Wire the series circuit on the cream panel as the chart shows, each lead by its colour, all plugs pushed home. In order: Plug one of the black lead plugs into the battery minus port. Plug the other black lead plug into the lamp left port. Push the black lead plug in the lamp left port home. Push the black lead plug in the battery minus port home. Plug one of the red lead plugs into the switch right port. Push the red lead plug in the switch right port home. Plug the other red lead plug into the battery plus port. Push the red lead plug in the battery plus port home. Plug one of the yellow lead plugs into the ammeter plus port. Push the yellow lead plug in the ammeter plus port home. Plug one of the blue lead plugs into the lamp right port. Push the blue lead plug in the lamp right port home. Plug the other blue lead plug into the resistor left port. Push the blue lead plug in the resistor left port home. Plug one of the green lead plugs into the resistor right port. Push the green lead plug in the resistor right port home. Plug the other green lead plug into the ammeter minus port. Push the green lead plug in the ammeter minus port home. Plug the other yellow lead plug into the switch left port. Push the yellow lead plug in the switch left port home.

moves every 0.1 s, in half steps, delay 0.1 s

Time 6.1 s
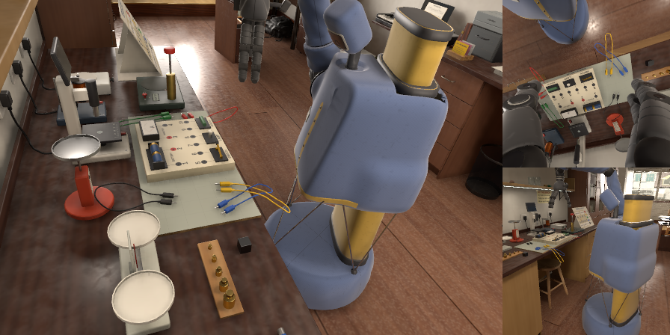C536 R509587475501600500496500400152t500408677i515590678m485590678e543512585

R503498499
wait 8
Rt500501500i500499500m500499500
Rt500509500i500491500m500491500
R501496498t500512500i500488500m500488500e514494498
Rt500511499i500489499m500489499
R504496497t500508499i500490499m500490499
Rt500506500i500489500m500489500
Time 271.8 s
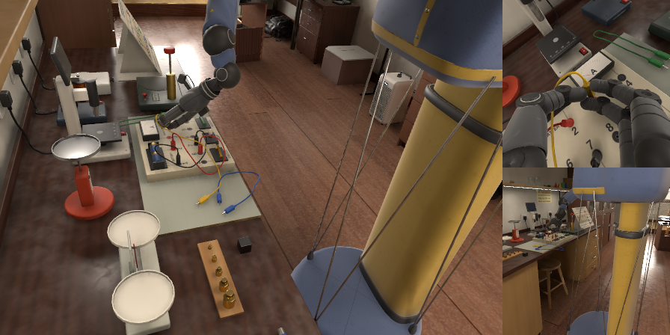C536 R448652494426567511538527588000t500490658i515514661m485501656e493531588

R510510497502514514500
Ri500482491m500496497
R503498497t500511493i500485493m500498499
R503498495501500502500t500508496i500488495m500501501
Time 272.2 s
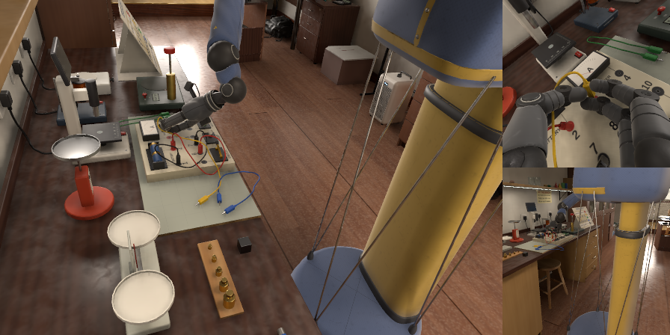C536 R449654494423562516542529586000t500490658i515514661m485502656e494538586

R501498498t500507496
hold
R502496499501500502500
R501498498502500506500
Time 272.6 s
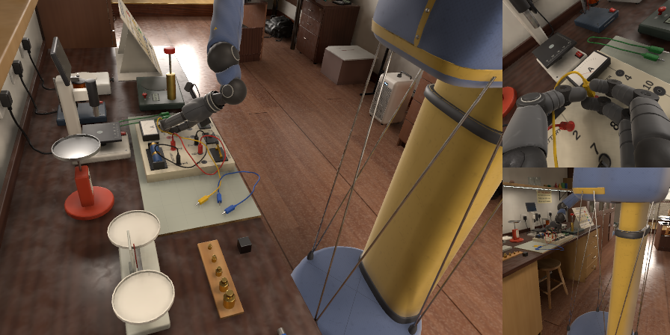C536 R449654494423561516541529586000t500490659i515514662m485503657e493537585

R497500497503500512500
R495504497504500515500
R494502500504500515500t500508495m500499500
hold
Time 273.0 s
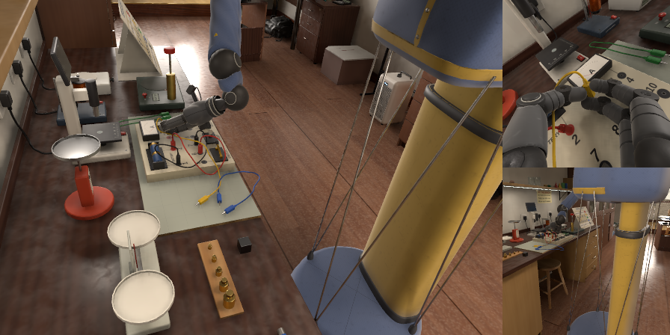C536 R447655494417553517538531587000t500490659i515514662m485503657e486532575

R500496500
R502498501500502500500
hold
hold
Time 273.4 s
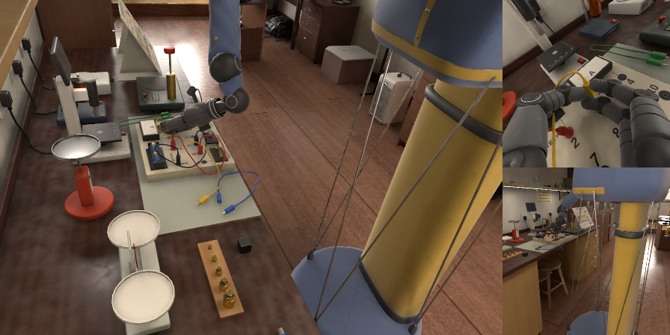C536 R447655494417552517538532587000t500489659i515514662m485503657e485532574

R501496498
R504498499
R504504501
R506506498
R504506499
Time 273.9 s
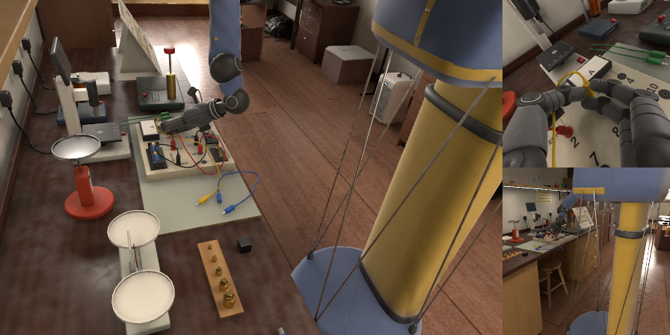C536 R447656494417552517538532587000t500489659i515514662m485502657e485532573

R506504498
R506502498
hold
R506500498
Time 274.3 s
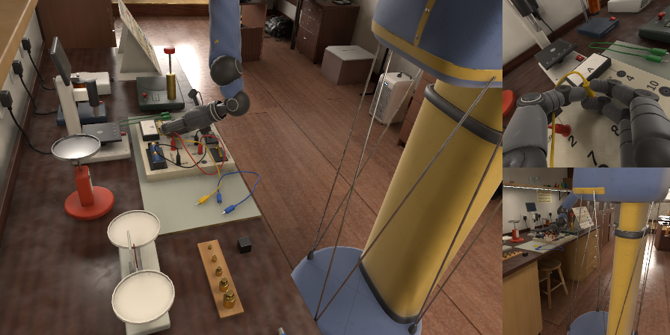C536 R448657494417552517538532587000t500489659i515514662m485502657e485533573

R508500498
R508498498499500498500
R510496497499500496500t500510493i500486493m500498499
R512496499498500494500t500511492i500485492m500497498
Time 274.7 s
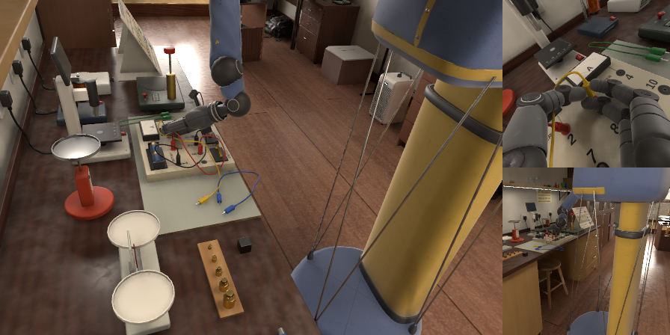C536 R449657494417553517538532587000t500489659i515514662m485502657e486533574

R512496499498500492500t500513491i500484491m500496497
R514498498497500490500t500515490i500482490m500495497
R515498496497500488500t500516489i500481490m500494497
R515498496498498484500t500517488i500480489m500494496
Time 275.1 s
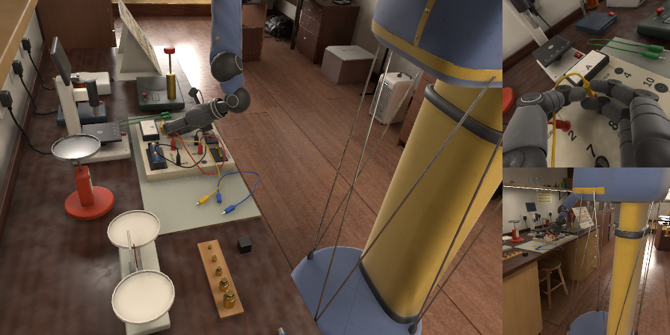C536 R450657494420558517540531586000t500489659i515514663m485502657e490536580

R511500495497498480500m500493496
R507502496494498477500
R508504498495500481500e548540545
Re525522522
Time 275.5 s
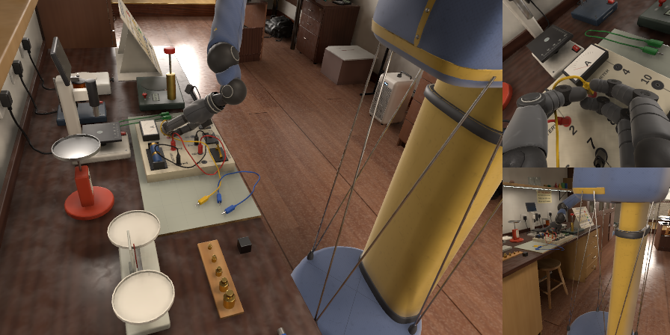C536 R451657494429568515544527586000t500489659i515514663m485501657e501545591

R507504496
hold
hold
hold
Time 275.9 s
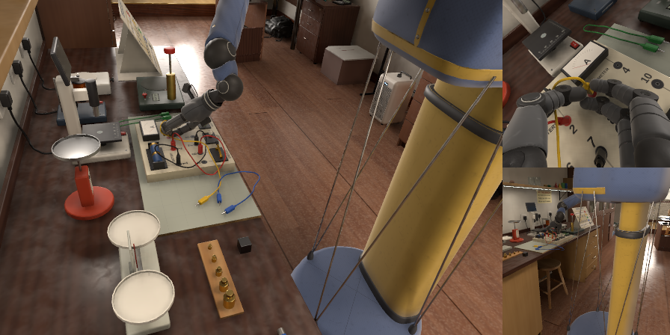C536 R451657494430570515545526585000t500489659i515514663m485501657e502546592

Rt500516489i500481490m500495497
Rt500507494i500489493m500503500
Rt500496498i500499496m500513502
Rt500491499i500504497m500517503
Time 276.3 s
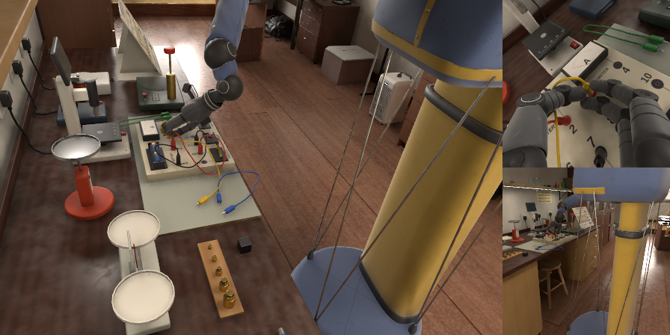C536 R451657494430570515545527585000t500488659i515514662m485504657e502546592

Rt500491500
Rt500493500i500504499
Rt500498500i500502500
hold
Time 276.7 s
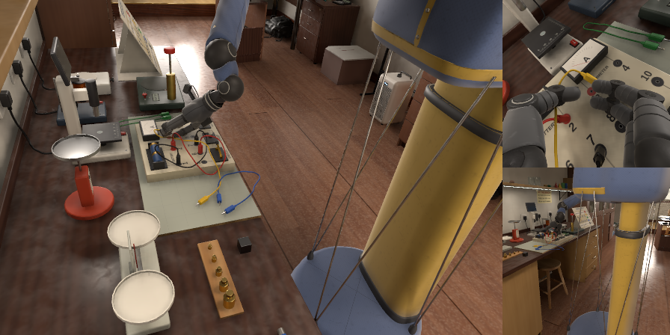C536 R452658494430570515545527585016t500479658i515518659m485518660e502546592

R503494497500498494500t500501500i500500501
R501490498501494481500t500501500e520520511
R502488499500492471500e511514503
R500486500501492466500e487488491
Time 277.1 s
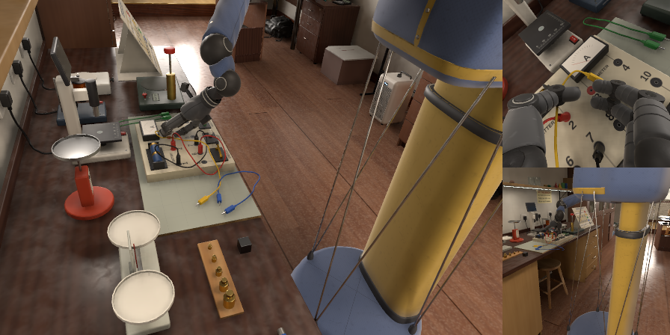C536 R452657494438578512544521587015t500480658i515519660m485518660e504549593

R500486500501492460500e472466487
R498486501501488450500e469454492
R497486503498484438500
R497486505493482431500
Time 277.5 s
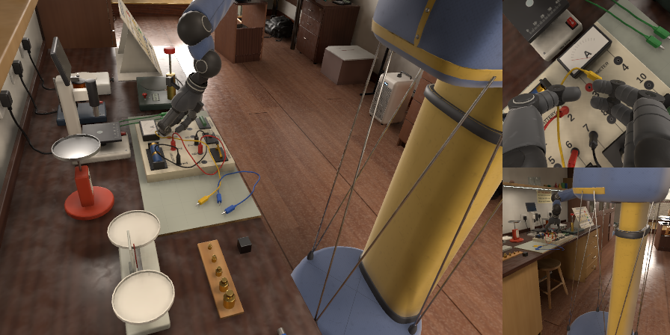C536 R452656495467594508542507591015t500480658i515518660m485518660e499542592

R497484505490480432500
R498486501489484451500
R499490498
hold
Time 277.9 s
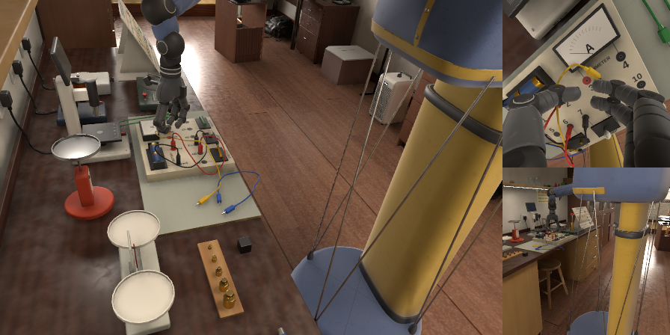C536 R453654495499600500534501594015t500480658i515518660m485518660e496538590

hold
R495496504510480485500
R486498510519458472500
R483498507520450466500e428456397
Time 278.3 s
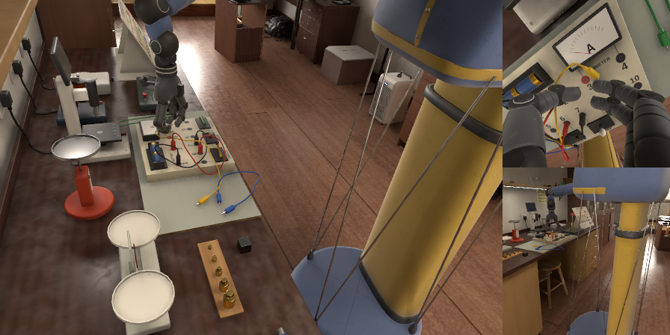C536 R452654496509599506519493598015t500480658i515518660m485518660e491537582

R489500507518454466500e423428393
R488496508515456465500e423416378
R489496511514456461500e431422362
R487492512511462466500e445436368
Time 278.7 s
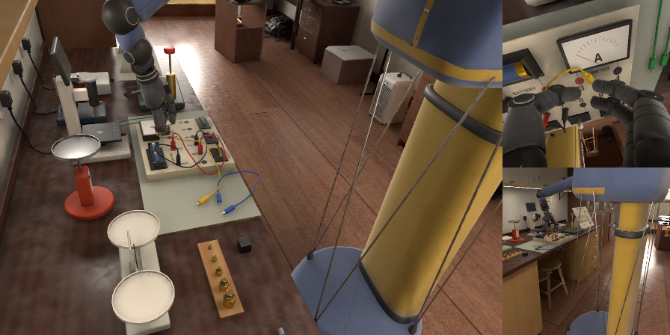C536 R450654499530593522484483597015t500480658i515518660m485518660e476521559

R489492507507478481500e471466417
Re490490465
hold
R502498501500500500500
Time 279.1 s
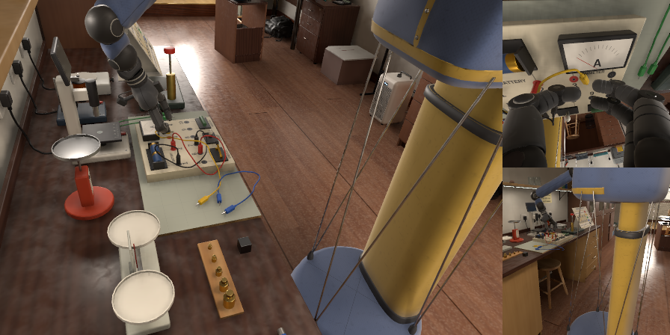C536 R448653500535590527473482595015t500480658i515518660m485518660e473516550

hold
hold
hold
R505510496e495500481
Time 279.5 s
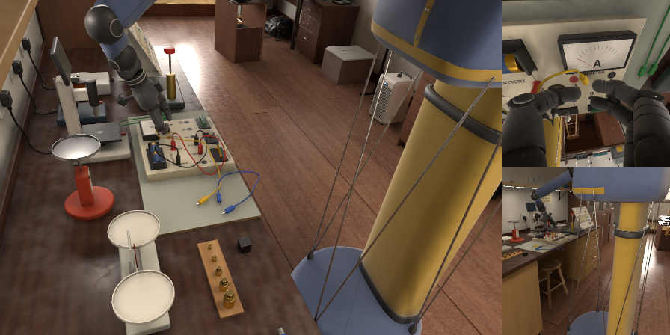C536 R448653500535590527473482595015t500480658i515518660m485518660e473516549

R508524498e492496471
R505528496e494498471
R502522499t500504500i500495500m500496500e496504478
R502512499t500505500m500495500e498506486
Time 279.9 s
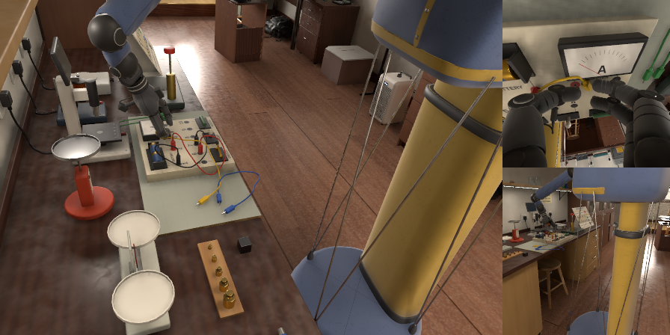C536 R448659500535590527473482595014t500481658i515518660m485517660e472515545

Ri500495500m500495500
Rt500504500i500494500m500495500
Rt500498500i500500499m500495500
Ri500500499m500495500
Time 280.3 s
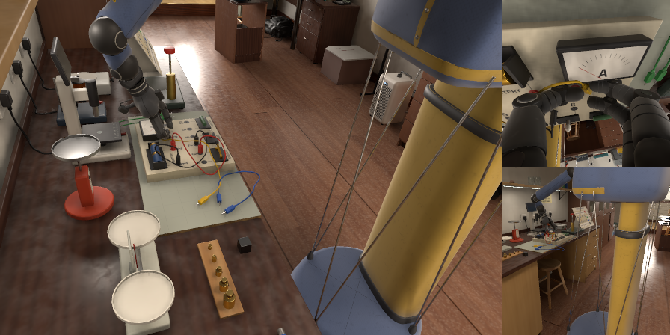C536 R449660500535590527473482595005t500484659i515514661m485511660e472515545

Rm500495500
Rm500495500
Rm500495500
Rt500504498i500497498m500498498
